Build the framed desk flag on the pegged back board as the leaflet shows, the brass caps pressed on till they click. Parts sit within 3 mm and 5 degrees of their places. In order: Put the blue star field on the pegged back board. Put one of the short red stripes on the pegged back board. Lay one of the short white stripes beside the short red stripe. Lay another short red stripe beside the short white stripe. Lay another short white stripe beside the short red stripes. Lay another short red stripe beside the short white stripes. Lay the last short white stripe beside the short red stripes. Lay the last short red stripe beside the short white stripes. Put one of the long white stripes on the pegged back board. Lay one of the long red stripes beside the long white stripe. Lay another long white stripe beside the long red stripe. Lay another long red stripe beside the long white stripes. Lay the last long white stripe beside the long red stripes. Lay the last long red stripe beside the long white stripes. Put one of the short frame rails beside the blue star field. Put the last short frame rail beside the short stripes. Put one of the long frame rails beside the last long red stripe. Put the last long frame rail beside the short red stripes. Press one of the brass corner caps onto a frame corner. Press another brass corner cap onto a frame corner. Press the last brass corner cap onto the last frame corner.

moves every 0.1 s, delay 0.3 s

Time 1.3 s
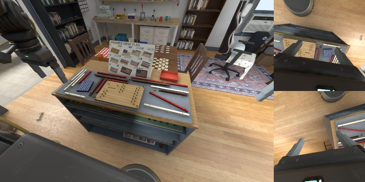C547 R616565298500600500405500530110e631491237 L409569332500600500405500530110e373489281 E517546

hold
R500497500 L500497500
R500490500e500491500 L500490500e500490500
R500481500e500481500 L500481500e500482500
R500476500e500477500 L500477499e500477500
R500477499e500478500 L500478499e500478500
R500483499e501481500 L500482500e499481501
R500491500e501488500 L500490501e499488501
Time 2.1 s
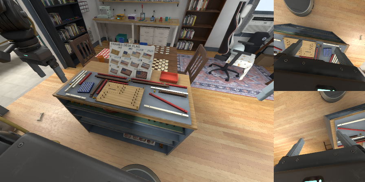C547 R616565298500600500405500530110e631492237 L409568332500600500405500530110e374490281 E517546

Le499496501
L500500500
hold
hold
hold
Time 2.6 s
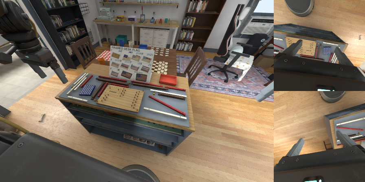C547 R616566298500600500405500530110e631491237 L409569332500600500405500530110e373490281 E517546

B500500503
B500500511
B500500520
B500500529
R498499501 B500500537
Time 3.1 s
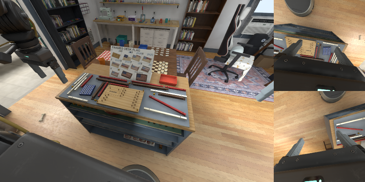C547 R616566298500600500405500530110e631491237 L409569332500600500405500530110e373490281 E517546

L498500499 B500500545
B500500552
B500500558
B500500564
B500500571
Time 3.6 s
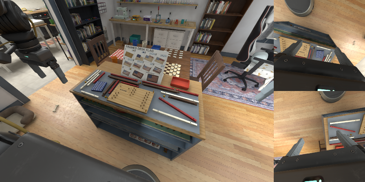C547 R616566298500600500405500530110e631491234 L409569332500600500405500530110e375490283 E517546

L499500499 B500500573
B500500576
R499500500 B500500580
B500500582
B500500581
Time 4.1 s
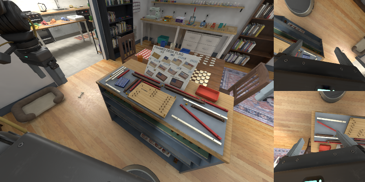C547 R616566298500600500405500530110e631491233 L409569332500600500405500530110e375490284 E517546

B500500579
B500500577
B500500575
B500500572
B500500569
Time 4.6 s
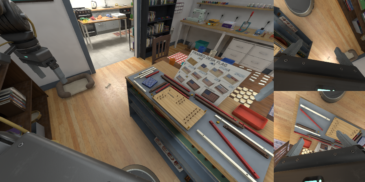C547 R616566298500600500405500530110e631491233 L409569332500600500405500530110e375490284 E517546

L500500500 B500500564
B500500557
B500500550
R501500499 B500500542
L501499500 B500500534
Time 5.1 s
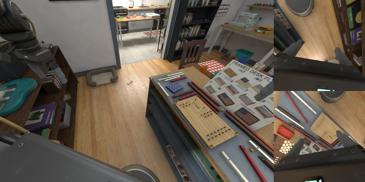C547 R616566298500600500405500530110e631491234 L409569332500600500405500530110e375490283 E517546

R502500499 B500500526
B500500518
R501500499 L502500501 B500500508
B504500502
B513500499
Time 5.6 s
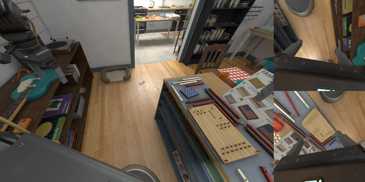C547 R616566298500600500405500530110e631491237 L409569332500600500405500530110e373490281 E517546

L501500501 B524500499
B535500499
B545500500
B553500500
B559500499
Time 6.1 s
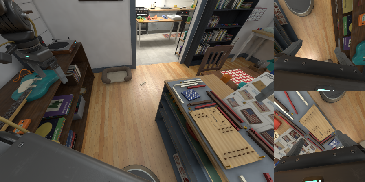C546 R616565298500600501405500530110e631491237 L409568333500600501405500530110e373490281 E517546

B564500499
B565500500
B564500500
B562500500
B558500500
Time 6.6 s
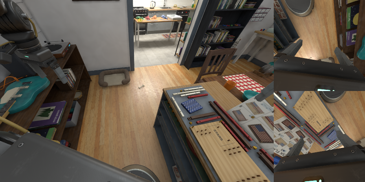C547 R616566298500600500405500530110e630491234 L409569332500600500405500530110e372490278 E517546

B552500499
R500499498 B543500499
B533500500
B523500500
B511500500
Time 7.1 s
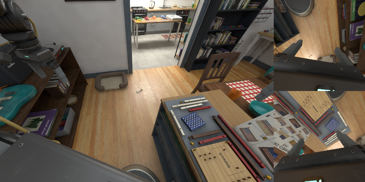C547 R616566298500600500405500530110e630491234 L409569332500600500405500530110e372489278 E517546

B502500497
B499500490
B499500481
B500500472
L503500503 B500500463
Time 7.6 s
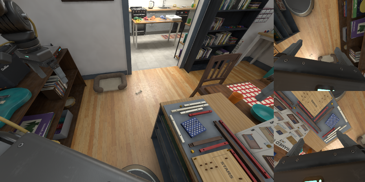C547 R616566298500600500405500530110e631491237 L409569332500600500405500530110e373489280 E517546

R502501500 B500500454
B500500448
B500500441
B500500435
L501500500 B500500429
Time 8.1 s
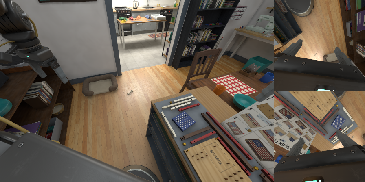C547 R617566297500600500405500530110e630491239 L409569332500600500405500530110e372489278 E517546

B500500426
R501500500 L501500501 B500500423
B500500421
B500500420
B500500420
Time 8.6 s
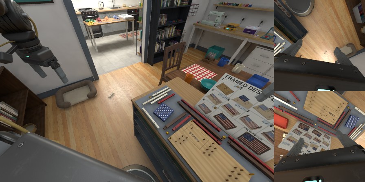C547 R617566297500600500405500530110e630491240 L410569332500600500405500530110e372489277 E517546

B500500420
B500500422
B500500426
B500500429
B500500433
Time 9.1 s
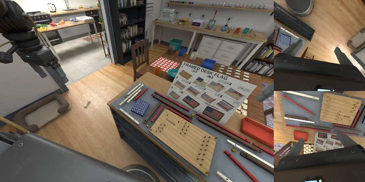C547 R617566297500600500405500530110e630491240 L410569333500600500405500530110e372489278 E517546

B500500439
L499500499 B500500447
R499500500 B500500454
B500500462
B500500470
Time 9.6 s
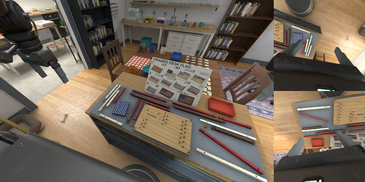C547 R617566297500600500405500530110e630491239 L410569333500600500405500530110e372489279 E517546

R499500501 B500500479
L499500500 B500500488
R499499501 L498500499
hold
hold
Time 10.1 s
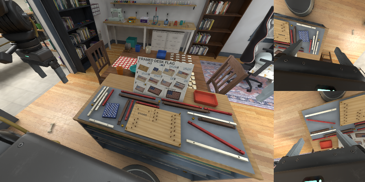C547 R616566298500600500405500530110e631491237 L409569333500600500405500530110e373489281 E517546

L500500500
hold
hold
E495503
E475514
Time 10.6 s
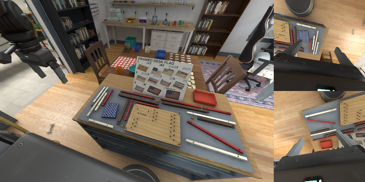C547 R616565298500600500405500530110e631491237 L409569332500600500405500530110e373490281 E517546

E449528
E433538
E438535
hold
hold
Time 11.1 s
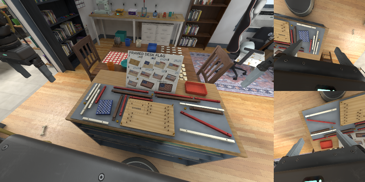C551 R607564313500600500402500517110e629489255 L397567321500600500402500517110e368488265 E510550

hold
hold
hold
hold
hold
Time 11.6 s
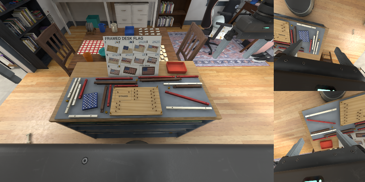C557 R591562332500600500400500500110e623488279 L382565303500600500400500500110e364486243 E500556

hold
L499501499
L496502498501501499500
L494504497501502498500
L491506496502503497500e491510489
L489510494502504496500e488514486
L488513493503505495500e485518484
L488516493504506494500e483523483
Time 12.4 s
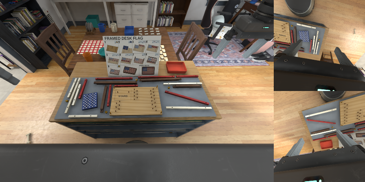C557 R590562332500600500400500500110e622487279 L381567302502600501400502502110e362488241 E500556

L489519493504508493500e482527483
L491524493505510492500e481532483
L494528495505512492500e480536485
L498532497506514492500
L503535499507516491500e482544494
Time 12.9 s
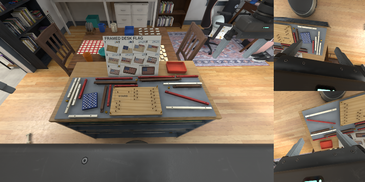C557 R590562332500600500400500500110e623488279 L375575299513599507402512514110e354498233 E500556

L509538502507519491500e482547498
L516539505508521492500e484550505
L522539509509523492500e487550512
L529538513510526492500e490550520
L535536516511529493500e493549528
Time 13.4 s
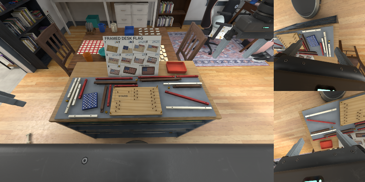C557 R590562332500600500400500500110e623487279 L376593298532594512413524544110e344520228 E500556

L540533517512531495500e495544534
L542529518513532497500e500536538
L545526518514534498500e503530543
L545522518514535499500e507524548
L543517517514536501500e511515550
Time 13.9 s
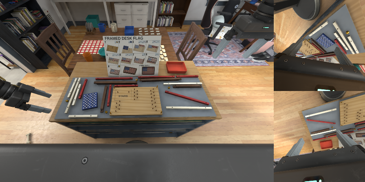C557 R591562332500600500400500500110e623487279 L393612305549587508450520584110e339546240 E500556

L539514515514537503500e514507552
L534511514514536505500e516496552
L528509513514535506500e518491547
L522506512513534507500e519485546
L516505511512534509500e522480543
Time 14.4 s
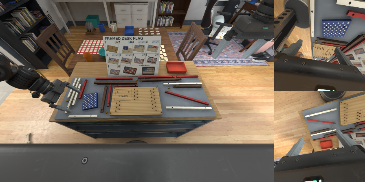C557 R590562332500600500400500500110e623487279 L415622314549587497513496599110e344557265 E500556

L509503511512531510500e521476536
L504500512511530511500e523472533
L499498512509527511500e522471528
L495497512508524512500e522472524
L492495511507521511500e519472518
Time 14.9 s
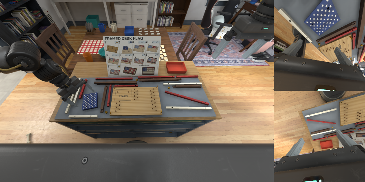C557 R590563332500600500400500500110e623488279 L424626321532595492568483571110e354549288 E500556

L491495510506519510500e517474514
L490494510505516509500e516476511
L490494509504513508500e513481508
L492494507503510507500e511484506
L494496505502507505500e508488504
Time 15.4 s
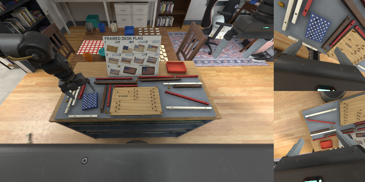C557 R590562332500600500400500500110e622488279 L421623326512599496592491539110e364534299 E500556

L496497503502504503500e505492502
L498499501501502502500
hold
hold
hold
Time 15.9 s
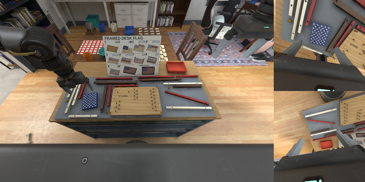C557 R590562332500600500400500500110e622488279 L417620330500600500598500522110e369526302 E500556

R500508502500498500460 L500506500
R501518504500496500460 L500513500
R502531508500494500460 L500522500
R503541512500492500460 L500528501
R503549515500489500460e504522520 L500532501
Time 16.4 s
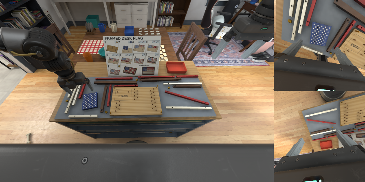C556 R590564333500600500400500498103e623488279 L417622330500600500598500522110e370526303 E500556

R504552516500486500460e505528524 L500531500500500499500
R504553518500484500460e506534526 L500527499
R504552520501483500468e505538526 L500521500
R505547522501482500500e502536524 L500514501e499516501
R506540523501481500500e499532522 L501508500e497514499
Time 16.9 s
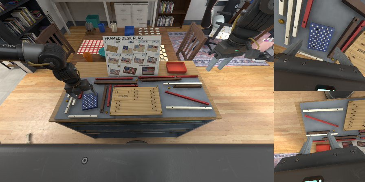C557 R592588339500600499402500479044e625499289 L417637330500600500598500522110e371536306 E500556

R505529523501482500500e497526518 L500504499
R504518520500483500500
R504506517500486500500
R503499514501489500500
R502495509501492500500 L500500500
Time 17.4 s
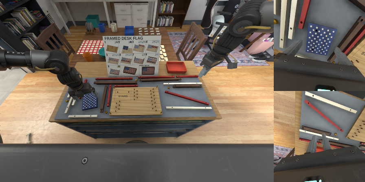C557 R594608351500600500414500449020e625516301 L417643330500600500598500522110e370542306 E500556

R501495505500495500500
R501496503
hold
hold
hold
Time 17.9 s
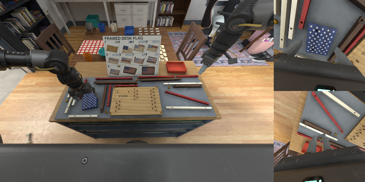C557 R596608357500600500423500436020e622517305 L417642330501600500598500522110e370542307 E500556

L500505500
L500511500500499501500
L500514500
L500514500
L500513500
L500512500
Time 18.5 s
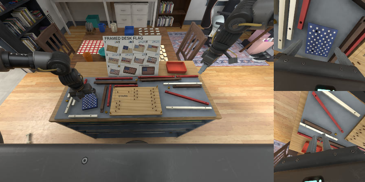C557 R596607357500600500423500436020e622517305 L418645330500600500597500523110e371544307 E500556

L500509500
L500505500
L500502500
hold
hold
